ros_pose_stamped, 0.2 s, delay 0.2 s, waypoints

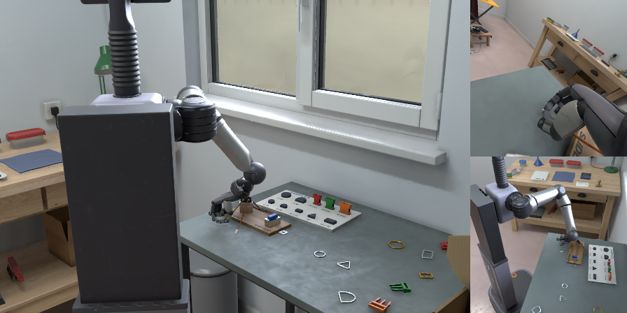R 326 -207 17, -25 16 -95, 56 83 0, 0, tips 15 31 90, 16 44 92, 6 37 56, -8 35 49. Base. Camera -1234 -214 742, 95 -3 -31, -4 -100 -2
pose: {position: {x: 0.3264, y: -0.2073, z: 0.0167}, orientation: {x: -0.288, y: -0.946, z: -0.041, w: 0.144}}
gripper: {position: 0.0000}
thumb: {thumb_x: 0.0145, thumb_y: 0.0313, thumb_z: 0.0901}
index: {index_x: 0.0159, index_y: 0.0437, index_z: 0.0916}
middle: {middle_x: 0.0057, middle_y: 0.0365, middle_z: 0.0563}
ring: {ring_x: -0.0083, ring_y: 0.0353, ring_z: 0.0494}
base: {forward: 0.0000, left: 0.0000, turn_left: 0.000}

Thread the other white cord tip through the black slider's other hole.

pose: {position: {x: 0.3250, y: -0.2050, z: -0.0004}, orientation: {x: -0.299, y: -0.941, z: -0.047, w: 0.151}}
gripper: {position: 0.0006}
thumb: {thumb_x: 0.0146, thumb_y: 0.0333, thumb_z: 0.0888}
index: {index_x: 0.0162, index_y: 0.0410, index_z: 0.0900}
middle: {middle_x: 0.0057, middle_y: 0.0365, middle_z: 0.0562}
ring: {ring_x: -0.0083, ring_y: 0.0353, ring_z: 0.0492}
base: {forward: 0.0000, left: 0.0003, turn_left: 0.000}
